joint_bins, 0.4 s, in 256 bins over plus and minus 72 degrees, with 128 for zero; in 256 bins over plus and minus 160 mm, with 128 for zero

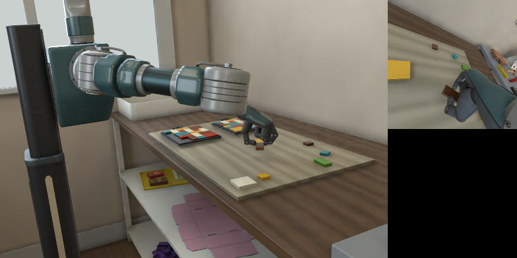R joints 79 56 -92 121 43 -92 103, 508 -203 50, 1 0 -100, 81 -58 0, 11, tips 18 29 107, 18 64 108, 7 45 62, -10 43 56, -22 42 51. Torso joints 641. Base. Camera -97 -1101 400, 38 89 -25, 91 -41 -7

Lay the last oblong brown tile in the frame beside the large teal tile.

127 109 128 137 127 116 136 0 128 128 128 128 128 128 128 128 128 128 128 128 128 128 128 128 128 128 128
